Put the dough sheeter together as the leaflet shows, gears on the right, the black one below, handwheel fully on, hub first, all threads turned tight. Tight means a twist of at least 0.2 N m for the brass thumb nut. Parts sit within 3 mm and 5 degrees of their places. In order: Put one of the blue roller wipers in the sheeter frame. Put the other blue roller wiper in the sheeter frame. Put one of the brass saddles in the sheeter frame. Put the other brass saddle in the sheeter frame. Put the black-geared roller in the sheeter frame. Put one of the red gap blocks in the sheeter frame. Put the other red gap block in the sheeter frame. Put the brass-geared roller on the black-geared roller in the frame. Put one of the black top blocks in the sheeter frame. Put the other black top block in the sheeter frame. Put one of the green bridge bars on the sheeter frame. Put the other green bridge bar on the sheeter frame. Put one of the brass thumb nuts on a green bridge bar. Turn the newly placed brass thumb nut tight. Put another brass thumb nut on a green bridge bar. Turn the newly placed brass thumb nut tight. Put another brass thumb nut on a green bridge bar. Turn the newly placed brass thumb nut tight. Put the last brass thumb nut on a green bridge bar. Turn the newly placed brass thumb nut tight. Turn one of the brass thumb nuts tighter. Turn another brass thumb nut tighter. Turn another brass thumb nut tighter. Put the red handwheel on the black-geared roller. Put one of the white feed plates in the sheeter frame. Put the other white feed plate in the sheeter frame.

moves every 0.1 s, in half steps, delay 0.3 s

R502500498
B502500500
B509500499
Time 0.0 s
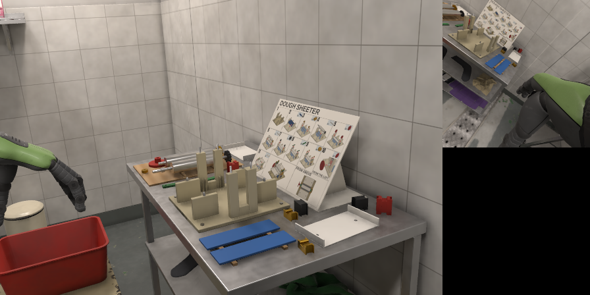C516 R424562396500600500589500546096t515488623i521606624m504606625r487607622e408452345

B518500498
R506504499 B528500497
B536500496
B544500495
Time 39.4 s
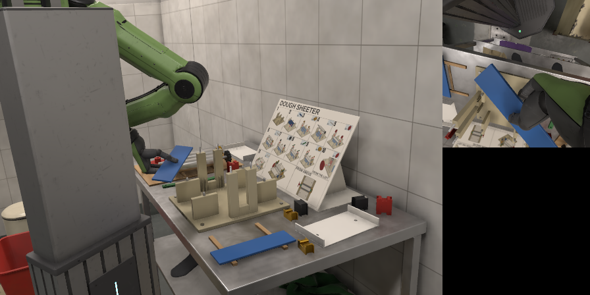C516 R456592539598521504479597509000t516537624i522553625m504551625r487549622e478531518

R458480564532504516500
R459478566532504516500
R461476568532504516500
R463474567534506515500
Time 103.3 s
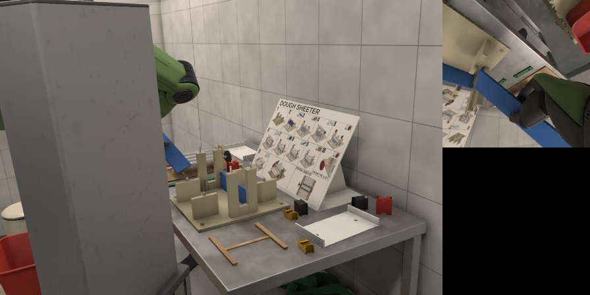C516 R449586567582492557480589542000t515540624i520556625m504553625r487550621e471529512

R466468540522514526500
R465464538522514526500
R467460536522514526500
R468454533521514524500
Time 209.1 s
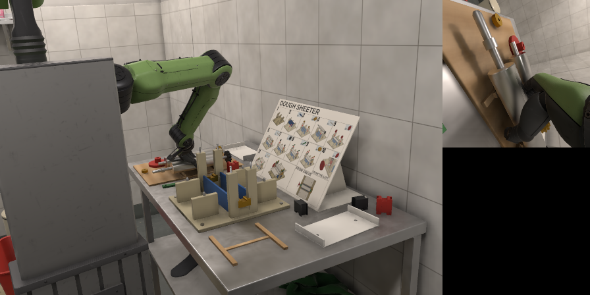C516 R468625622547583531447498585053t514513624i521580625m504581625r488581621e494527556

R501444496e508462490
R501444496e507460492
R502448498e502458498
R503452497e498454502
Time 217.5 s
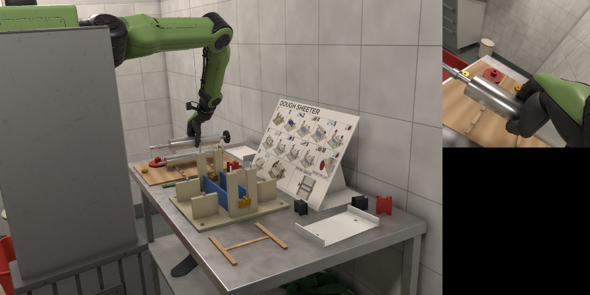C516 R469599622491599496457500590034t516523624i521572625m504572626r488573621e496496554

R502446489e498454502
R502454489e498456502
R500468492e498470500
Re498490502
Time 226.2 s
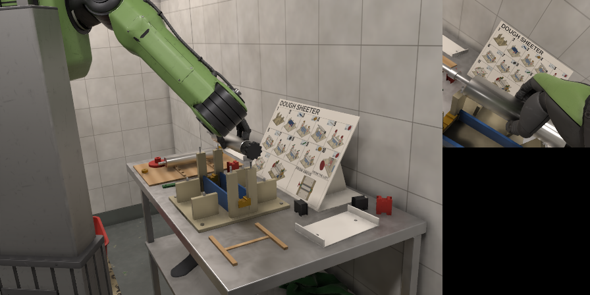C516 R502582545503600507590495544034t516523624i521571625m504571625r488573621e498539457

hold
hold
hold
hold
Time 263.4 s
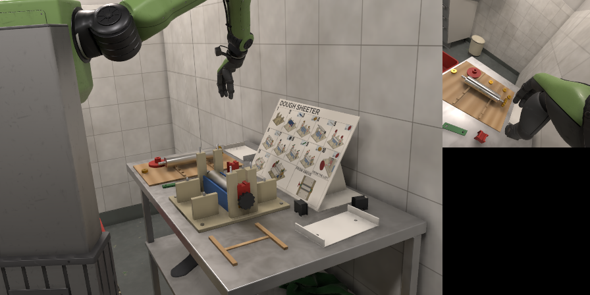C516 R503554610500600500461500592045t514517624i521577626m504577625r487577621e507461531

R499498494
hold
hold
hold
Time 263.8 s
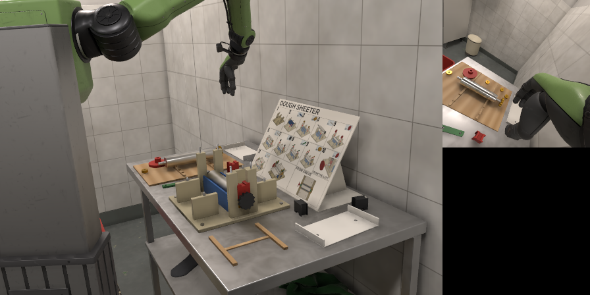C516 R504552611500600500464500593045t514517624i521577626m504577625r487577621e506461531

R497498495
hold
hold
hold
R499500496
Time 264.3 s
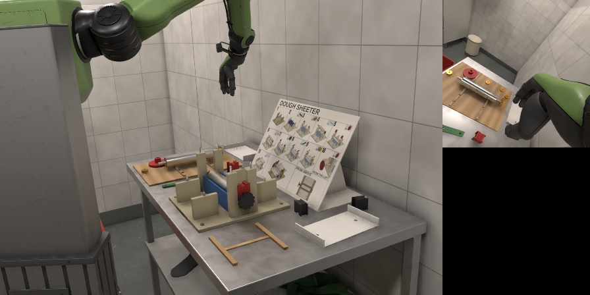C516 R504552611500600500463500593045t514517624i521577626m504577625r487577621e506461531

R499506496e500508500
R499518494e500520500
R499528494e500530500
R501536496e500536500
R501544496e498542502
R499550496e499546504
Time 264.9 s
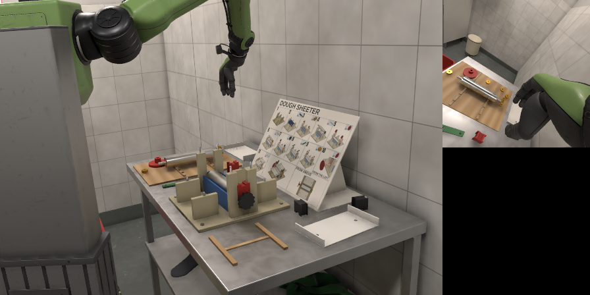C516 R504554611500600500463500593045t514517624i521577626m504577625r487577621e506463531

R499550496e499546504
R499548496e498544502
R500544498e498544500
R500540498e500542500
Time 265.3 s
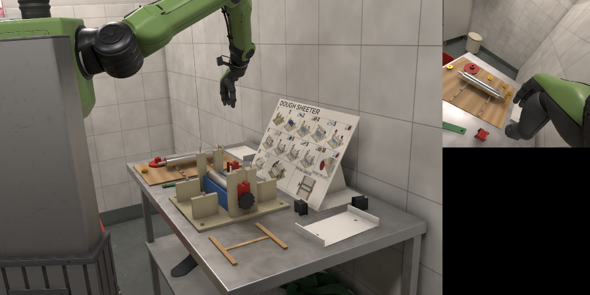C516 R504566611500600500464501593045t514517624i521577626m504577625r487577621e506475532

R500542498e500542500
R499544496e500544500
R499544496e500544500
R500544498e500544500
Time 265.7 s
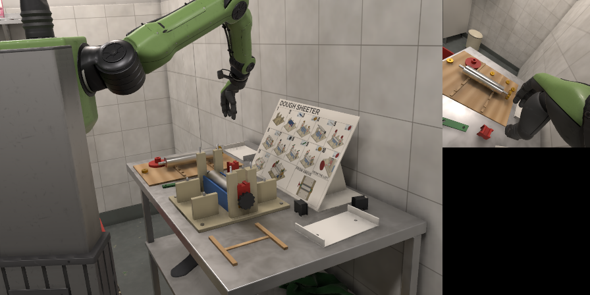C516 R504574611501600500464501593045t514517624i521577626m504577625r487577621e506482532

R500542498e498542500
R500544498e500544502
R500544498e500544500
R499544496e500544500
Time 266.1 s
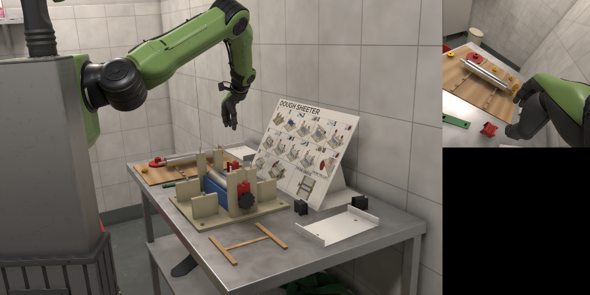C516 R504584611501600500464501593045t514517624i521577626m504577625r487577621e506492532

R499544496e500544500
R499544496e500544500
R500544498e500544500
R500544498e498544502
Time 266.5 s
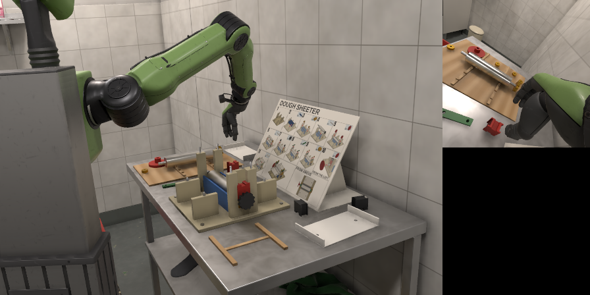C516 R504594611501600500464501593045t514517624i521577626m504577625r487577621e506502532

R500540498e500542500
R500534498e500540498
R499524496e500532498
R499514496e500518498
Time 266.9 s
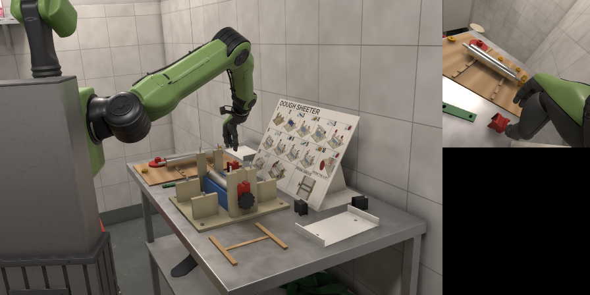C516 R504606611501600499464501593045t514517624i521577626m504577625r487577621e506515532

hold
hold
hold
hold
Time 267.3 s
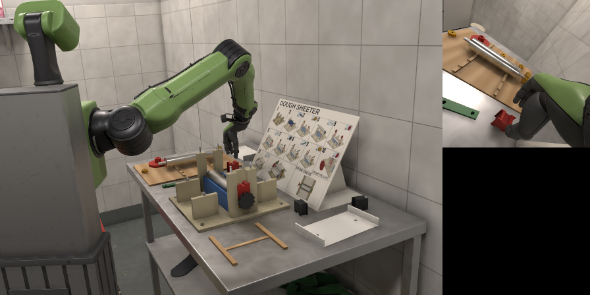C516 R504610611500600500463500593045t514517624i521577626m504577625r487577621e506519531

R499502494
R499512494e500512500
R499526496e500528500
R499540496e500540500
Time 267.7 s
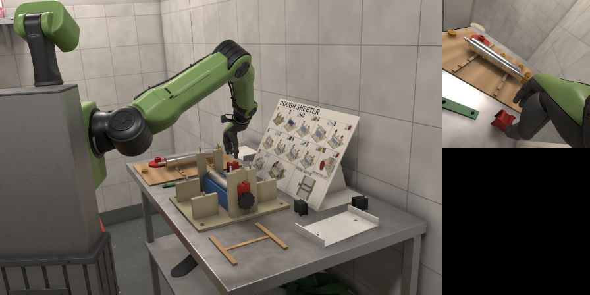C516 R504610611500600500463500593045t514517624i521577626m504577625r487577621e506519531

R500542498e498542500
R500534498e500536500
R499518496e500522500
R499502496
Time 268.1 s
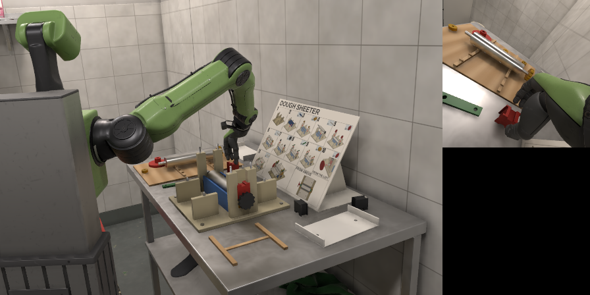C516 R504617611500600500464500593045t514517624i521577626m504577625r487577621e506525531

hold
hold
hold
Rt501506500i500494500m500495500r500495500
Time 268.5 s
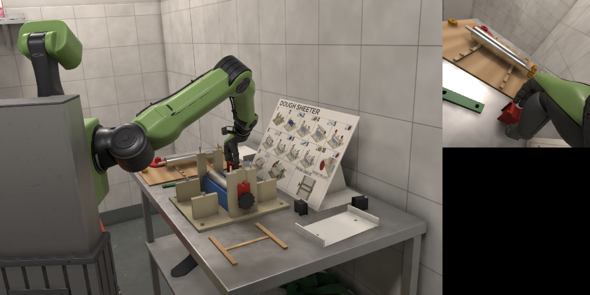C516 R504621611500600500463500593045t514517624i521577626m504577625r487577621e506530531

Rt501513500i500487500m500488500r500488500
Rt500513500i500487500m500488500r500488500
Rt500501500i500498500m500499500r500493500
Rt500506498i500495498m500498499r500495500
Rt501514496i500491497m500496498
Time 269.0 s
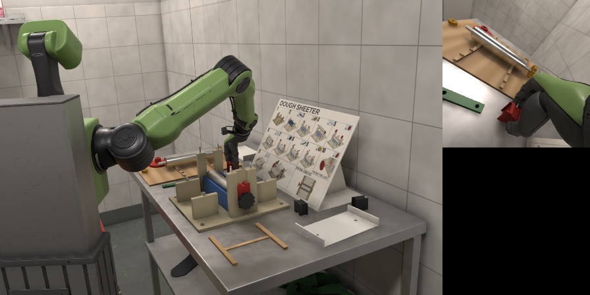C516 R504621611500600500463500593024t515528624i521566626m504567625r487567621e506530531

Rt502521494i500488497m500493498
Rt502518495i500489497r500497500
hold
Rt502516495i499488496m500494498
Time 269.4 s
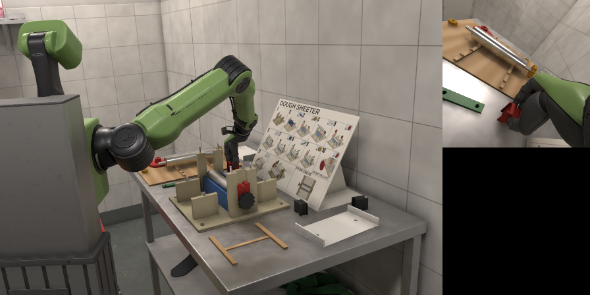C516 R504621611500600500463500593020t515530623i521564625m504566625r487563621e506530531

hold
hold
hold
R499494496
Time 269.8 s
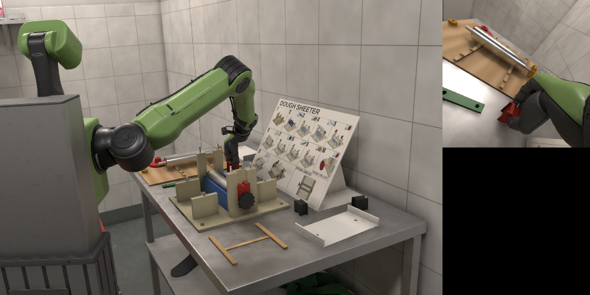C516 R504621611500600500463500593019t515531624i521564625m504565625r487560621e506530531

R499488496e500490500
R499480496e500480500
R499472494e500472500
R499466494e500466500
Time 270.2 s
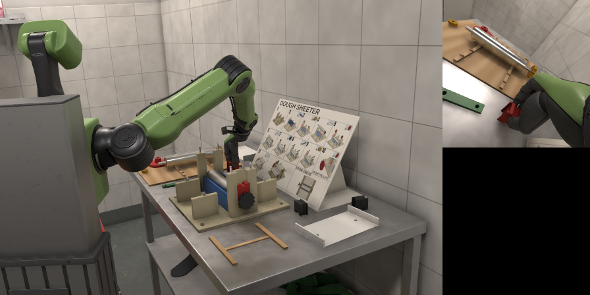C516 R504620611500600500463500593019t515531624i521564625m504565625r487560621e506530531

R501458494e500462500
R499452496e500458498
R499446496e500454498
R499444494e500454498
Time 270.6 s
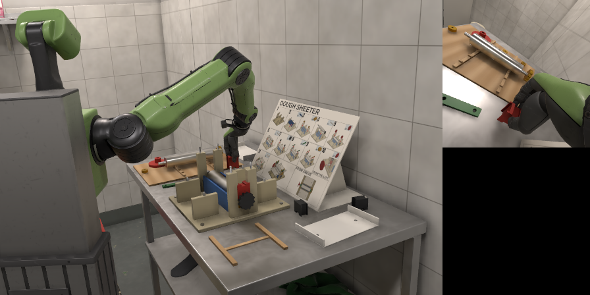C516 R504614611500600500463500593019t515531624i521564625m504565625r487560621e506524531

R499448494e502456498
R499452494e500456500
R499454494e500456500
R499452494e500456500
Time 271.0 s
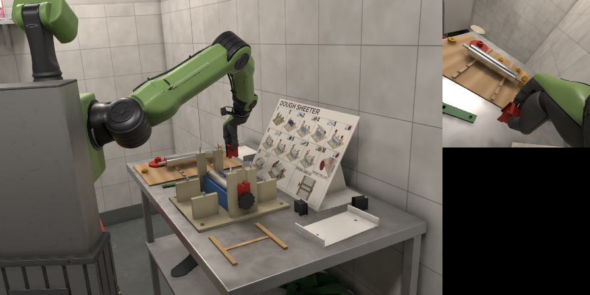C516 R504601611499600500463500593019t515531624i521564625m504565625r487560621e506511531

R501452494e500456500
R501452494e500456500
R499454494e500456500
R499452494e500456500
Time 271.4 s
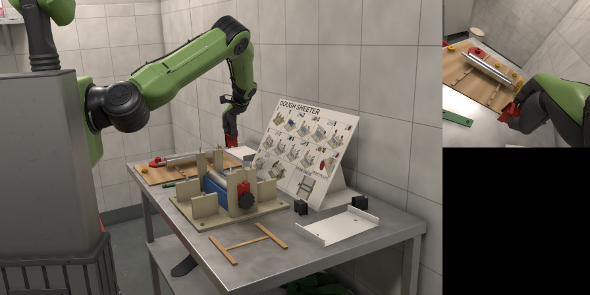C516 R504593611499600500463500593019t515531624i521564625m504565625r487560621e506504531

R499452494e500456500
R499450494e500456498
R498452492e500456498
R498452492e500456500
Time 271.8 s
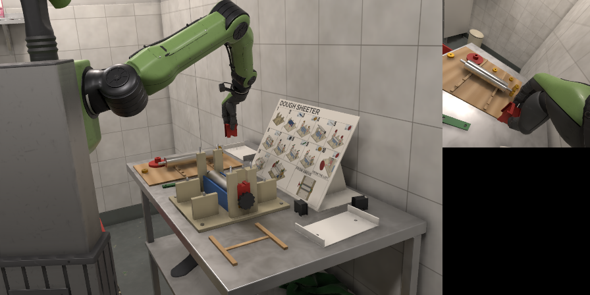C516 R504581611499600500463500593019t515531624i521564625m504565625r487560621e506491531

R501452494e500456500
R501450494e500456500
R499452494e500456500
R499452494e500456500
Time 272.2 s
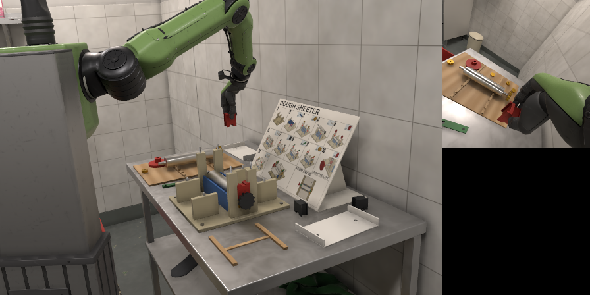C516 R504573611499600500463500593019t515531624i521564625m504565625r487560621e506484531

R498454492e500456500
R498452492e500456500
R499454494e500456500
R499452494e500456500
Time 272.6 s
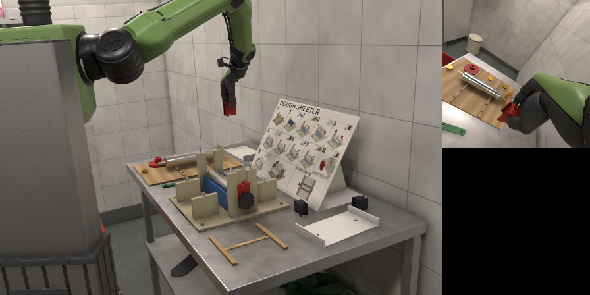C516 R504562611499600500463500593019t515531624i521564625m504565625r487560621e506474531

R499450494e500456500
R499452494e500456500
R500452492e500456500
R500452492e500456500
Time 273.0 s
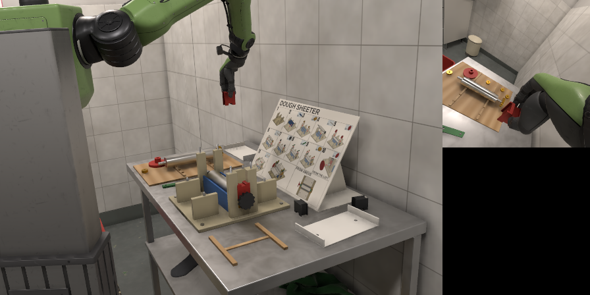C516 R504551611499600500463500593019t515531624i521564625m504565625r487560621e506461531

R499454494e500456500
R499458494e498458502
R499464494e498460502
R499470494e500468502
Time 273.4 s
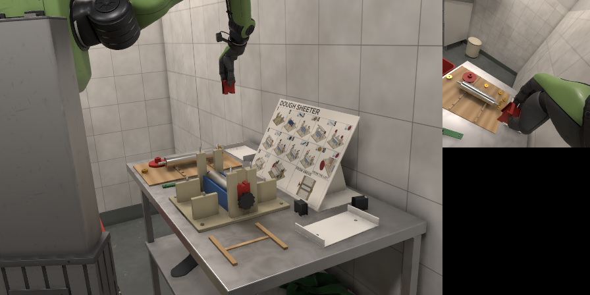C516 R504542611499600500463500593019t515531624i521564625m504565625r487560621e506451531

R499478494e500478500
R499486494e500488500
hold
hold
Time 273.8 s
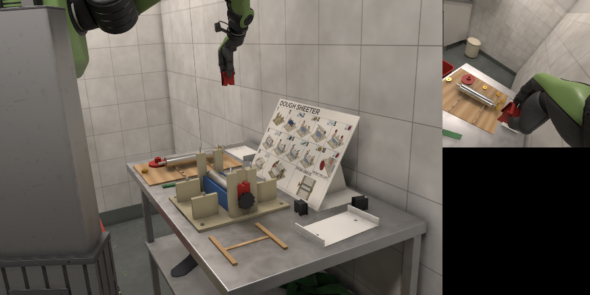C516 R504536611500600500463500593019t515531624i521564625m504565625r487560621e506445531

R499502494
R496518482
R493540467
R490560453500498502500
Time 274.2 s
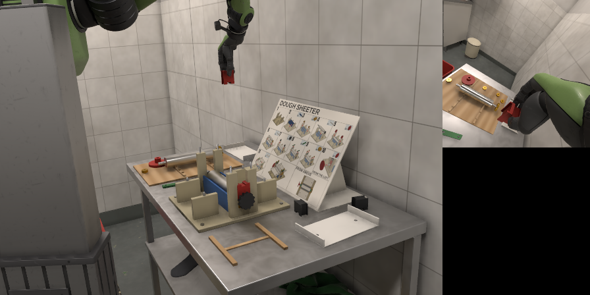C516 R504535611500600500464500593019t515531624i521564625m504565625r487560621e506444531

R485572440
R480574435
R475570432500498500500
R471566431
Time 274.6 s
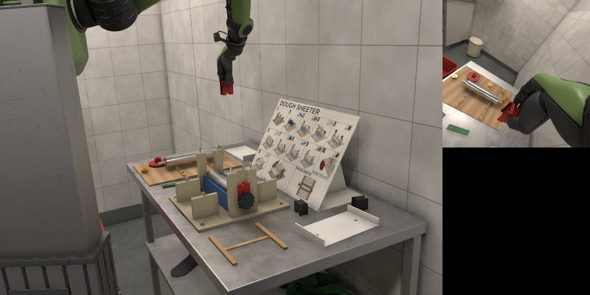C516 R502548602499600500463500593019t515531624i521564625m504565625r487560621e511450527

R466562427500498500500
R462558426
R459552425
R461542431500498500500
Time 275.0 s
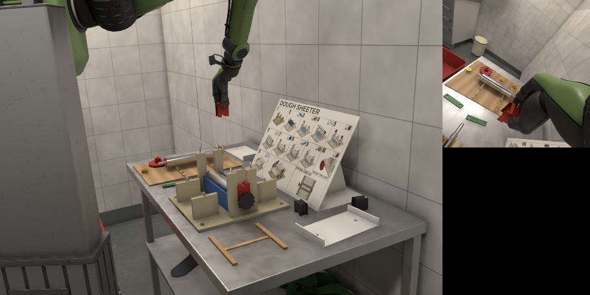C516 R495563588499600500461500592019t515531624i521564625m504565625r487560621e518459520

R465532442
R474520454
R481512467
R490506482
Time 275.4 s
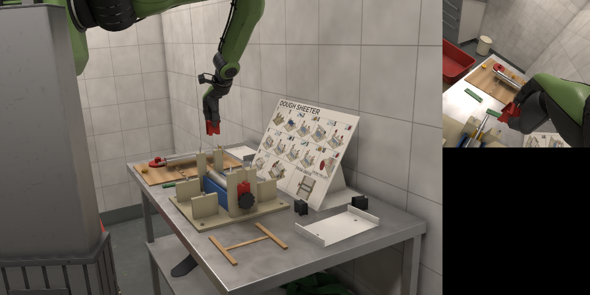C516 R488573575499600500461499592019t515531624i521564625m504565625r487560621e521467514

hold
R500498498
Rt501516494
hold
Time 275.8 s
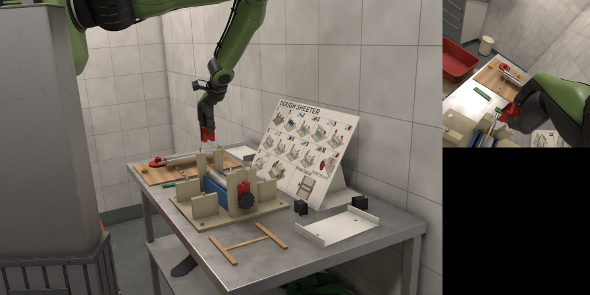C516 R484576569499600500461499592019t515531624i521564625m504565625r487560621e523471509

hold
R501498496502500498500
hold
hold
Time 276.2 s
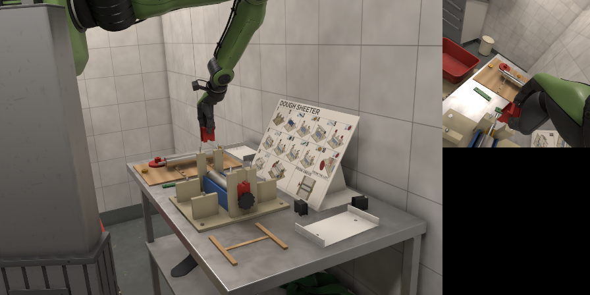C516 R484575570499600500461500592019t515531623i521564625m504565625r487560621e523471510

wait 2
R501500496
R501510496e500510500
R499526496e500526502
R500538498e498538502
R500540498e499540504
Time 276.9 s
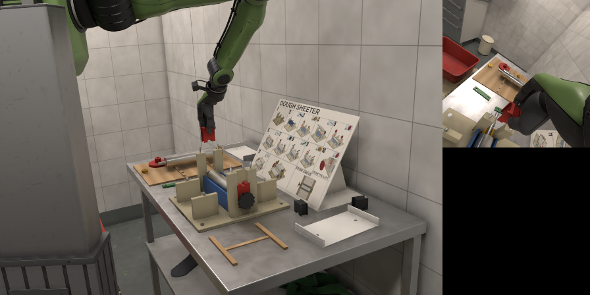C516 R485576570500600501461499592019t515531623i521564625m504565625r487560621e523471509

R500532498e498534502
R500516498e498518502
hold
R499498496
